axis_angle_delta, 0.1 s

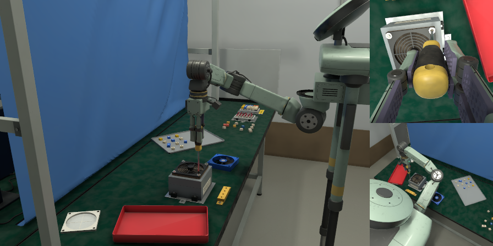R 617 321 267, 0 0 -100, 14 99 0, 30. Base. Camera 257 1463 712, 32 -89 -31, -94 -33 -2

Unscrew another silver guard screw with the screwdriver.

position: 0.1 0.1 -0.1; rotation: 0.00 0.00 1.00 29.5; gripper: 2.1
base: 0.0 0.0 0.0
